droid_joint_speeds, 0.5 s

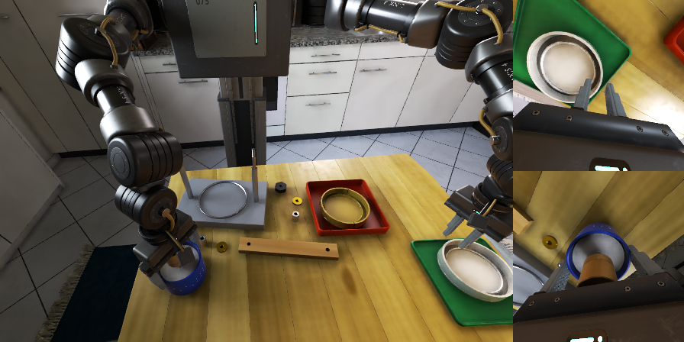R joints 87 -4 -128 47 -58 23 88, 623 -94 829, 0 1 -100, 87 -49 0, 99. L joints 87 45 -124 53 -59 20 39, 553 557 828, 0 0 -100, -90 -43 0, 26. Torso joints 751. Base. Camera 871 103 1324, -75 -4 -66, -3 100 -3

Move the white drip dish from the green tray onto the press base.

[0.00, 0.00, 0.00, 0.00, 0.00, 0.00, 0.00, 0.20, -0.09, -0.01, 0.02, -0.02, 0.07, -0.02, 0.02, 0.76, 0.000, 0.000, 0.000, 0.000]
